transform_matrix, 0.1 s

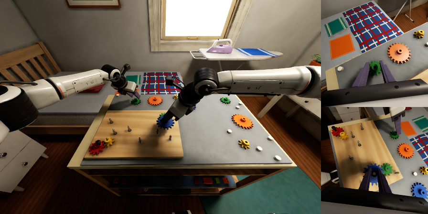R 478 -63 107, 28 38 -88, 82 -58 1, 22. L 729 99 62, 48 -23 -85, -43 -90 0, 40. Base. Camera 152 -9 490, 73 -8 -68, -10 -99 0
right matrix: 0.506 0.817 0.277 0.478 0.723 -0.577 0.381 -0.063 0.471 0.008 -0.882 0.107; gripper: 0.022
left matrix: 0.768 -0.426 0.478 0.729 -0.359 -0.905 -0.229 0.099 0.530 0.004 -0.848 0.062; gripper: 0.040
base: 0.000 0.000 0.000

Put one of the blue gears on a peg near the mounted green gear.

right matrix: 0.467 0.846 0.255 0.460 0.749 -0.532 0.394 -0.031 0.470 0.007 -0.883 0.105; gripper: 0.000
left matrix: 0.767 -0.426 0.481 0.729 -0.360 -0.905 -0.228 0.099 0.532 0.002 -0.847 0.062; gripper: 0.041
